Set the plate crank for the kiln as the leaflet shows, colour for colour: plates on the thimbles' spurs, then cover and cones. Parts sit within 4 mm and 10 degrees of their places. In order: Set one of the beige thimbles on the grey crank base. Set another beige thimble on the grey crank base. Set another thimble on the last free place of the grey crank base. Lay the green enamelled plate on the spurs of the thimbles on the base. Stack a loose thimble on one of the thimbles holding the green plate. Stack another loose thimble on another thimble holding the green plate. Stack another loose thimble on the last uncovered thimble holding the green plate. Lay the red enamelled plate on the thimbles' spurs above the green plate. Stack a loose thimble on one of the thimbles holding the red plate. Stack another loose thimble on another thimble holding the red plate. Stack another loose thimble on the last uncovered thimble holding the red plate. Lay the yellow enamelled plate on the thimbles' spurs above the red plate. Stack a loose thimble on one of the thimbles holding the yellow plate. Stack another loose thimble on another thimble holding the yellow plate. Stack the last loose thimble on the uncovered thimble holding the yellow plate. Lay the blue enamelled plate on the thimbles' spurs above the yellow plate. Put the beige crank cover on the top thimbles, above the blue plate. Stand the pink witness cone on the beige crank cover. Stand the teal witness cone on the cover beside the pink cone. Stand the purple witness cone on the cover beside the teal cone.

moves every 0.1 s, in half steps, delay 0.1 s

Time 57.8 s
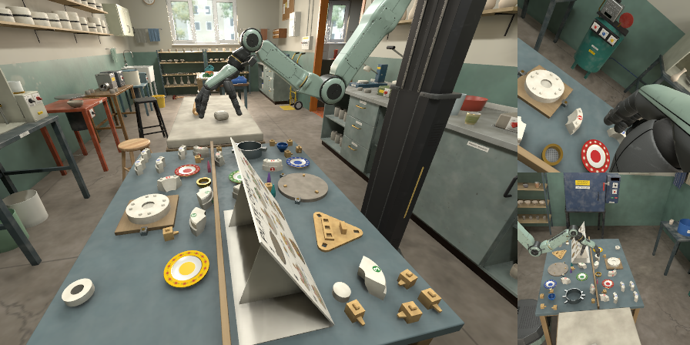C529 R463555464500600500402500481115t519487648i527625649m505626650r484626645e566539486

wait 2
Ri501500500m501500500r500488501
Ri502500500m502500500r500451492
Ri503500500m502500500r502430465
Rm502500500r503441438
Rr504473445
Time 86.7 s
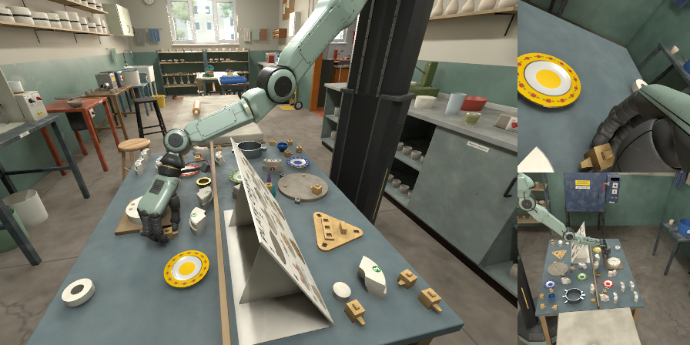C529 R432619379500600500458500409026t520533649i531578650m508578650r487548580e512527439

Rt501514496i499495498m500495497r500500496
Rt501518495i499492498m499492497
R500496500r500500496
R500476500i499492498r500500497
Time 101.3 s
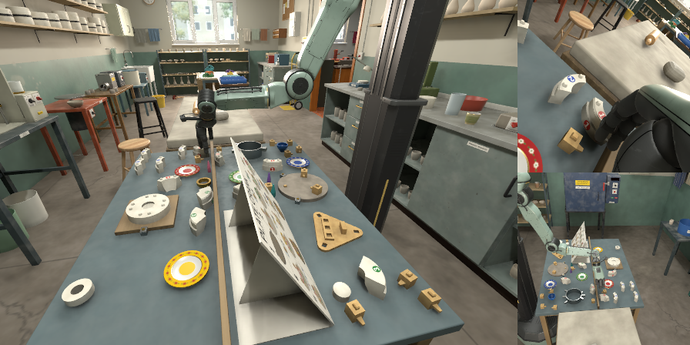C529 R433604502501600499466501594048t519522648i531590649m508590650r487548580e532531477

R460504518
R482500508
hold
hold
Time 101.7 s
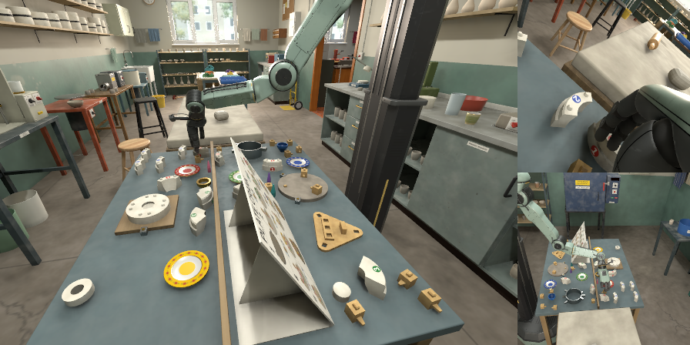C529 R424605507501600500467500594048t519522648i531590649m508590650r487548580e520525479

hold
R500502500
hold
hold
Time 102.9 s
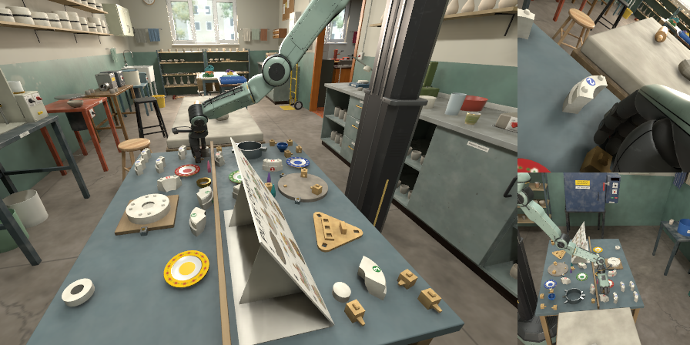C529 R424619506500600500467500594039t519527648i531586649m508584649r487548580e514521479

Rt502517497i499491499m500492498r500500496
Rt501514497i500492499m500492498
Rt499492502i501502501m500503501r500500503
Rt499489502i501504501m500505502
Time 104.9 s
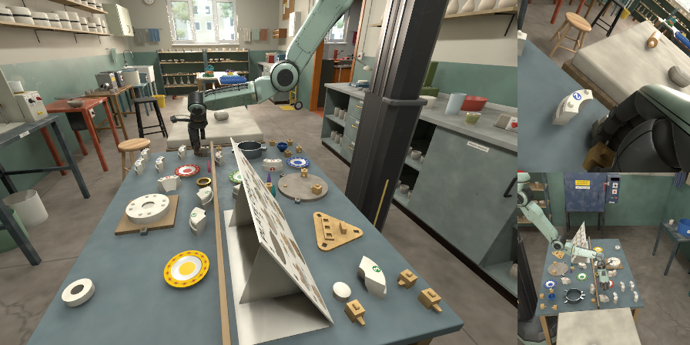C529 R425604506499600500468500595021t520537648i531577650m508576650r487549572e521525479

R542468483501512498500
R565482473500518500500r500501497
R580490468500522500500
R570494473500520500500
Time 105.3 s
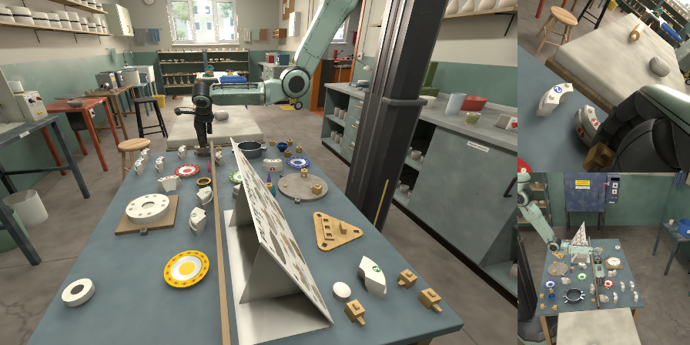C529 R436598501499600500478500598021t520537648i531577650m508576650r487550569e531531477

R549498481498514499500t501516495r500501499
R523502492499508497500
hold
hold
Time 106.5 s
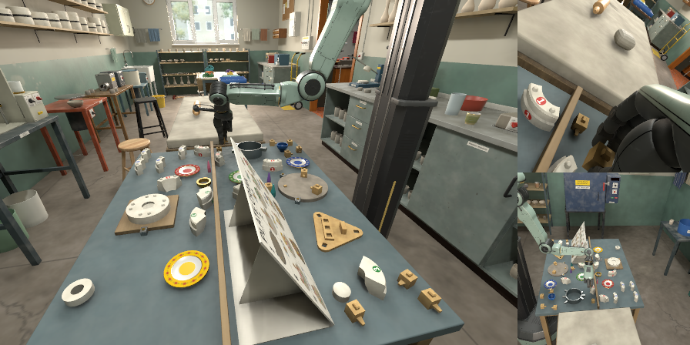C529 R458598512500600500498500600021t520537648i531577650m508576650r487551568e547534480

R502498501 B460502441
B458502440
B458502441
B459502442
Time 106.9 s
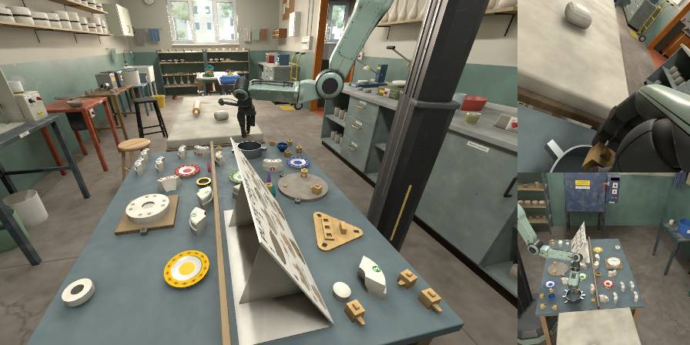C529 R484597534499600500516500599021t520537648i531577650m508576650r487551568e566534486

B462502446
B467502452
B472501461
B479501471
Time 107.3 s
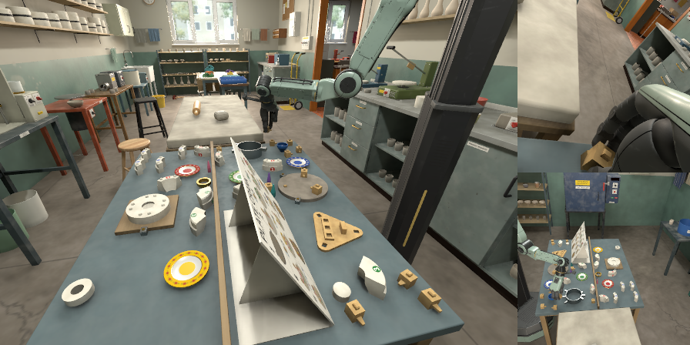C529 R511597550499600500532500595021t520537648i531577650m508576650r487551568e584534489

B486501480
B494501491
R496502498 B498501502
B499501511
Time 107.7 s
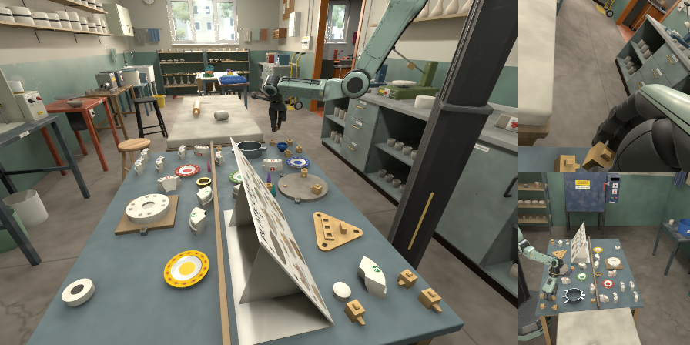C529 R520597553499600500536500593021t520537648i531577650m508576650r487551568e592534489

B497500520
B496500529
R502498496 B494500537
B493500543
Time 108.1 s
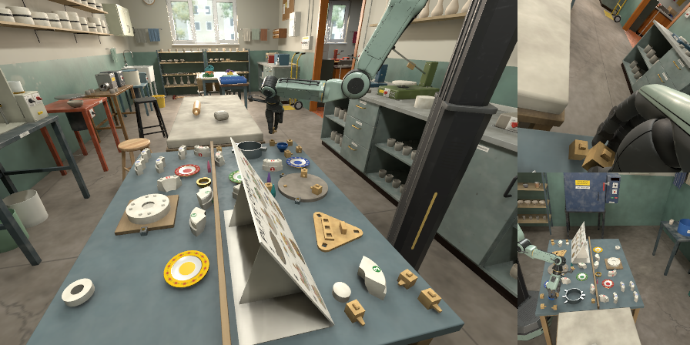C529 R515597544499600500529500596021t520537648i531577650m508576650r487551568e591534486

B492500550
B491500555
B490500559
R500498498 B490500562
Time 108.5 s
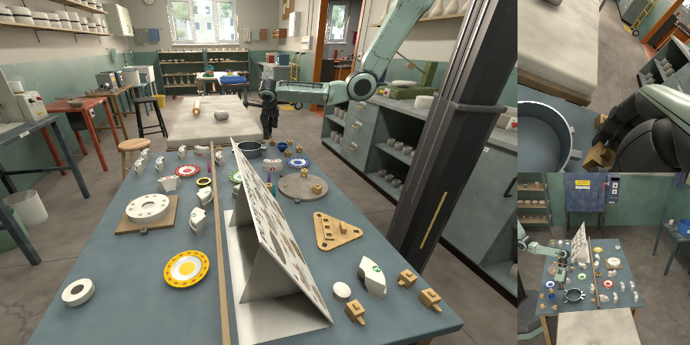C529 R507598521499600500514500599021t520537648i531577650m508576650r487551568e592534477

B489500565
B489500566
B490500565
B490500563
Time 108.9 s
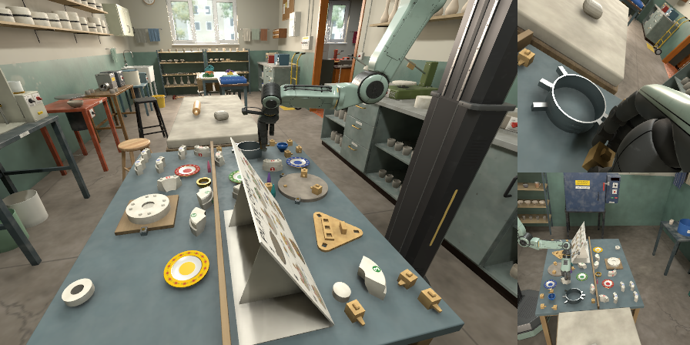C529 R503597491499600500494500600021t520537648i531577650m508576650r487551568e595534465

Rt500515496 B490500560
B491500556
B492500551
B492500544
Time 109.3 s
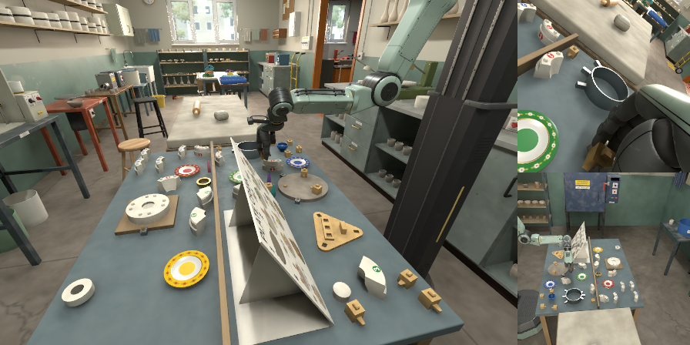C529 R505597465499600500477500597021t519537648i530577650m508576650r487551568e600534454

R499500502 B494500536
B495500528
R501500503 B497500519
B498500510
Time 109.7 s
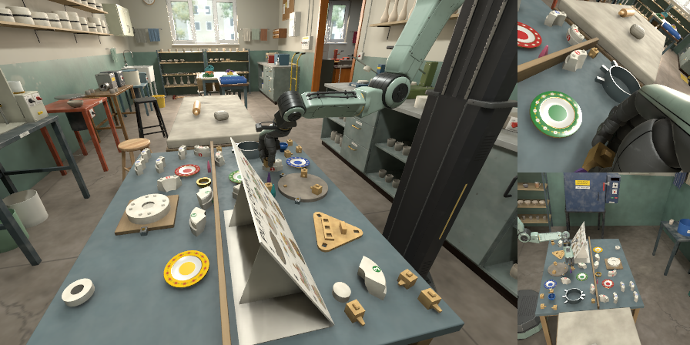C529 R508597449499600500467500594021t519537648i530577650m508576650r487551568e604534448

R499500502
hold
hold
hold
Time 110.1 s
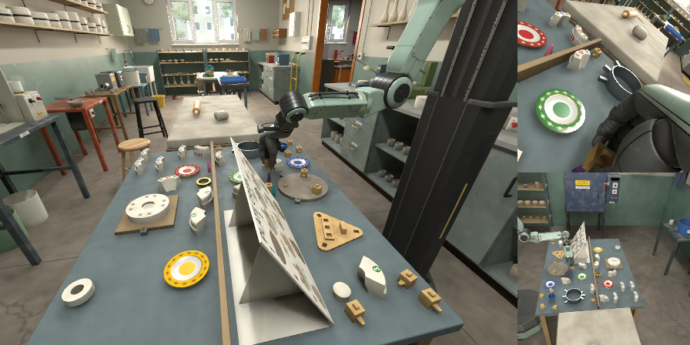C529 R508597448499600500466500594021t519537648i530577650m508576650r487551568e605534448

hold
hold
R516510494501506498500
R535522488500512497500
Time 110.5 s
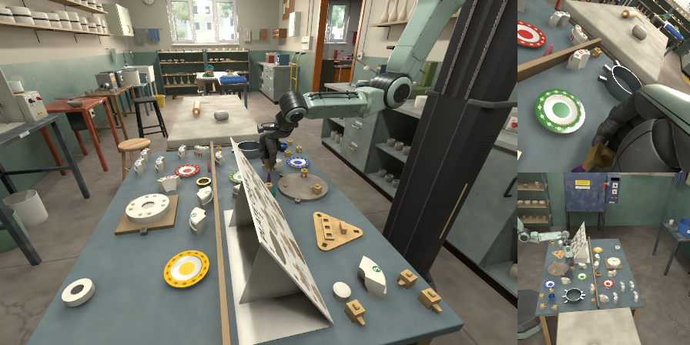C529 R508598448500600500466500594021t519537648i530577650m508576650r487551568e605534448

R553534484501514498500
R563542481500516500500
R556540483500514500500
R538528488500508500500
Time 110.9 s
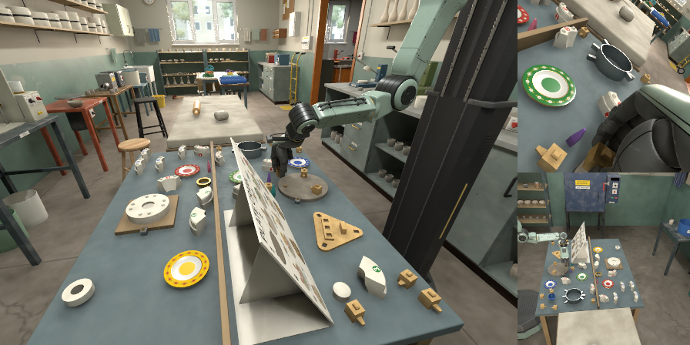C529 R520606444500600500477500597021t519537648i530577650m508576650r487551568e609535447

R517514493500504500500
hold
hold
hold
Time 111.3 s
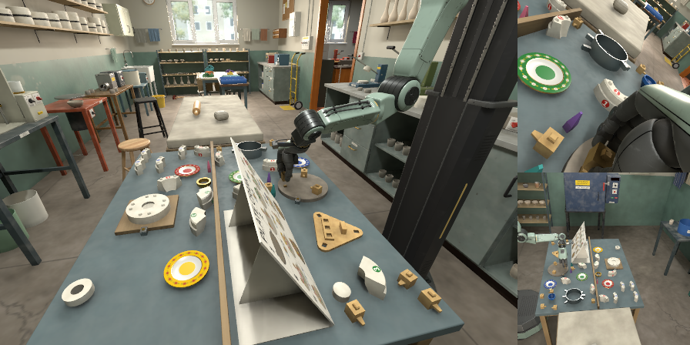C529 R524608443500600500480500598021t519537648i530577650m508576650r487551568e612536447

hold
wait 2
R503514500500496503500
R504526498500494503500
R504528498
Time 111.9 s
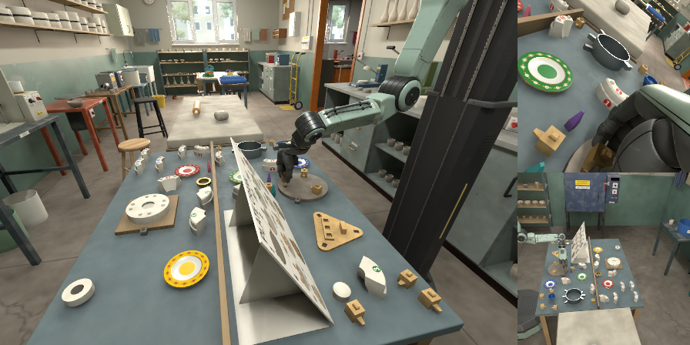C529 R524611443499600500478499598021t519537648i530577650m508576650r487551568e612536447

R501524498
R500522500502500501500
R500516500
R500508500
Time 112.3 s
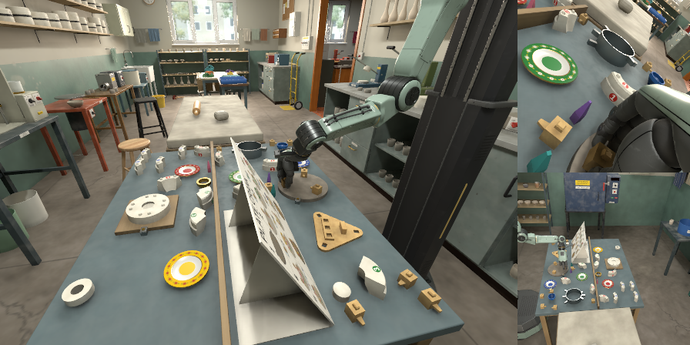C529 R524616443498600501478498597021t519537648i530577650m508576650r487551568e612536447

hold
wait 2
Rt502516496
hold
hold
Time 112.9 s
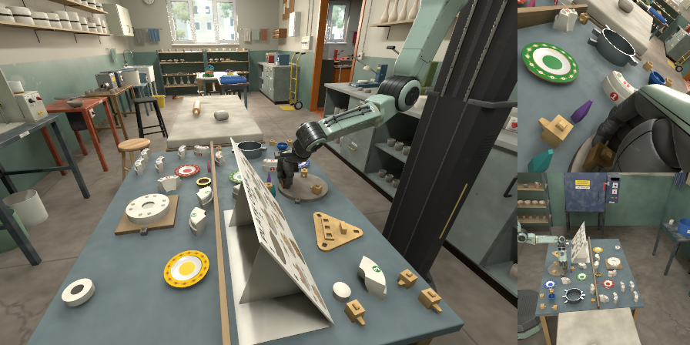C529 R524616443498600501478498597021t519537649i530577650m508576650r487551568e612536447

Rt501508498i500496499m500496498
Rt499500500i500499500m500499500
Rt500499500i500501500m500501500
hold
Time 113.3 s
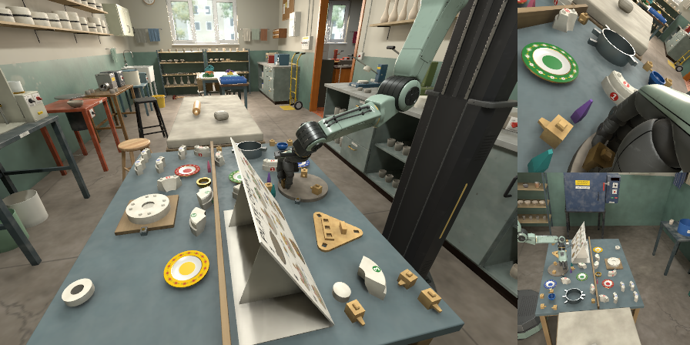C529 R524616443498600501478499597023t519535649i531577650m508577650r487551568e612536447

Rt500499500i500501500m500501500
Ri500501500m500501500
Rt500495500i500505500m500505500r500500501
R500496500t500491500i500508500m500508500r500498505
R500478500t500489500i500511500m500510500r500499506
R500458500t501489500i500511500m500511500r500499506
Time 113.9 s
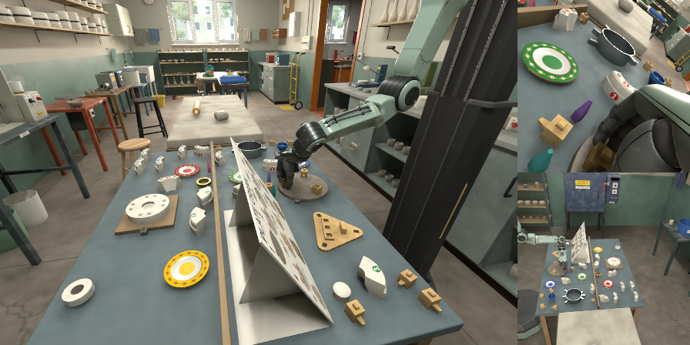C529 R524616443498600501478498597034t519530649i531583650m508583650r487551569e612536447

R492446504500494500500t501489500i500511500m500511500r500499506
R482442512498486499500t500489500i500511500m500511500r500499505
R461454524498472499500t500489500i500511500m500511500r500499504
R439472538500458497500t500489500i500511500m500511500
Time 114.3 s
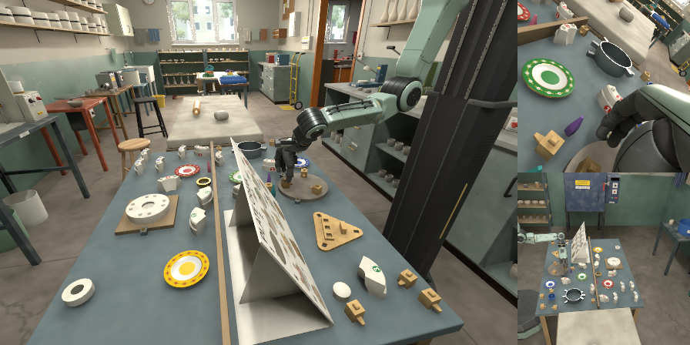C529 R522605444498600500472499596061t519516649i531597650m508597650r487549577e614537449

R426486543500450497500t500489500i500511500m500511500
R420494544498446499500t500489500i500511500m500511500
R418502543498444499500t500489500i500511500m500511500
R418506540498444499500t500489500i500507501m500511500
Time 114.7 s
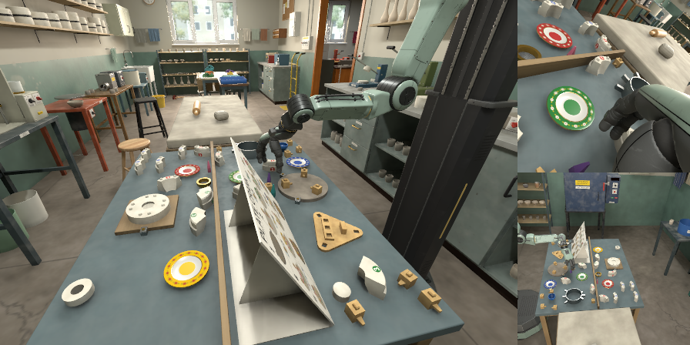C529 R507601453501600499440501580090t519502649i531612650m509611650r487549579e612536452

R423510536499446502500t500489498i500506500m500510499
R428512532499446504500i500505499m500508499
R436512528501448506500t500495499i500505499
R444510524501454506500i500504499
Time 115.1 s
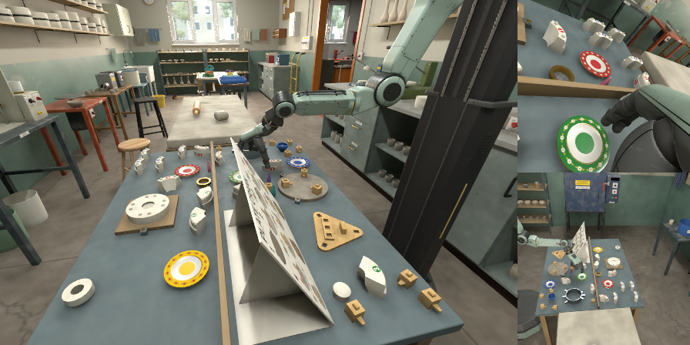C529 R490603461503600499412503548114t519489648i531621650m509624650r487549579e603534457

R457508519500464507500
R472506512500474507500
R487504505499486504500
hold
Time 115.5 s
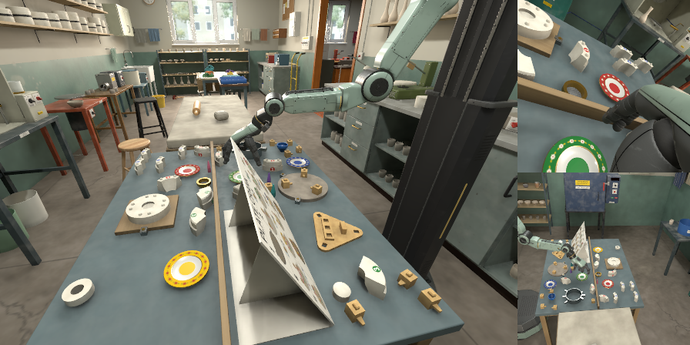C529 R481605465499600500402499520115t519487647i531626649m509626649r487549579e596531460

hold
hold
hold
hold
hold
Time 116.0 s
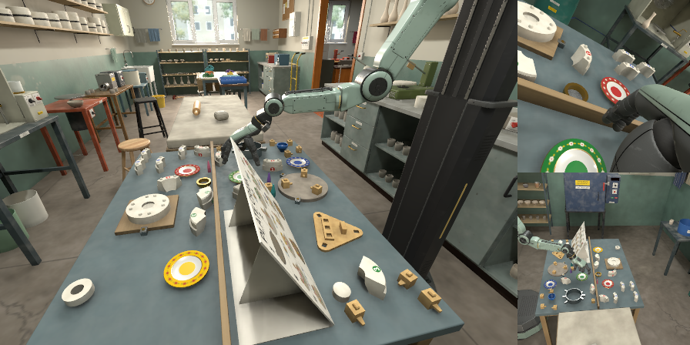C529 R480605466498600500402498519115t519487647i531626649m509626649r487549579e596531461

R500500497
hold
hold
hold
R500522500
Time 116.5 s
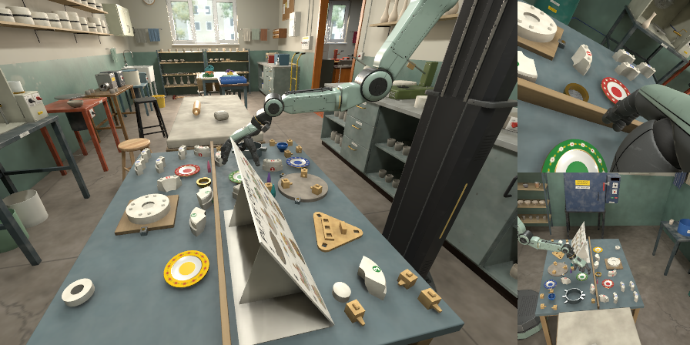C529 R480605465498600500402498519115t519487647i531626649m509626649r487549579e596531461

R500546503
R500564503
R499566502
R500552500
